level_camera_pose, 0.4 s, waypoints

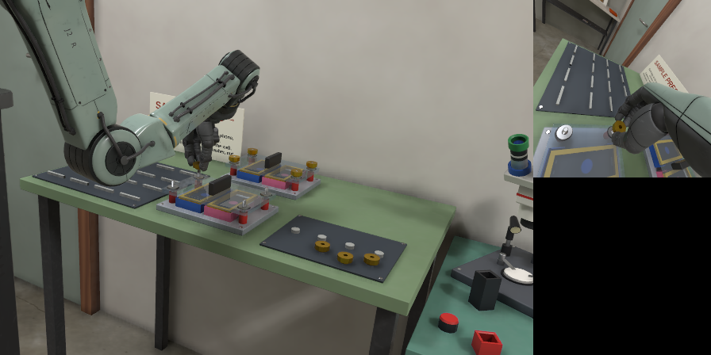R -131 346 1153, -1 100 1, -53 -1 85, 21, tips 20 36 148, 31 76 150, 8 76 150, -13 51 67. Camera 431, 3 31 95, 100 -8 0
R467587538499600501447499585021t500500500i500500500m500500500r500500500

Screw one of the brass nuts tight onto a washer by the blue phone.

R468590538499600501447499585006t501512497i499494498m500495498r500499501
